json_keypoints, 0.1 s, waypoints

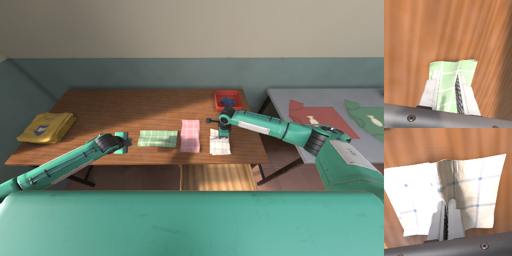R 563 -178 832, 1 1 -100, 100 -3 1, 3. L 506 367 865, 53 0 -85, 85 0 53, 22. Base. Head 0 54. Camera 128 1 1538, 58 0 -81, 0 -100 0
{"right": {"points": [562.0, -178.6, 952.0, 551.4, -177.3, 831.9, 574.0, -178.0, 832.0]}, "left": {"points": [443.2, 367.1, 966.9, 524.1, 366.6, 875.9, 488.6, 366.6, 853.9]}, "base": [0.0, 0.0, 0.000], "head": [0.001, 0.948]}

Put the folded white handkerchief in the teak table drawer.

{"right": {"points": [562.4, -178.4, 989.3, 551.6, -177.6, 869.3, 573.8, -178.3, 869.4]}, "left": {"points": [441.3, 367.1, 966.5, 523.4, 366.5, 876.4, 488.1, 366.4, 854.0]}, "base": [-1.0, 0.2, -0.001], "head": [0.000, 0.954]}
